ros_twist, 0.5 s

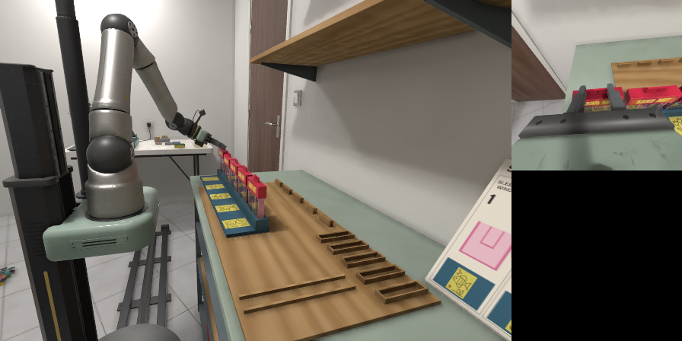R 403 352 171, 87 4 -49, 4 -100 0, 39. Base. Camera 221 -783 364, 28 93 -26, 96 -28 3

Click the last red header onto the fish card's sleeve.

twist: {linear: {x: 0.001, y: 0.000, z: -0.019}, angular: {x: 0.00, y: 0.00, z: 0.00}}
gripper: {position: 0.049}
cmd_vel: {linear: {x: 0.000, y: 0.000}, angular: {z: 0.000}}
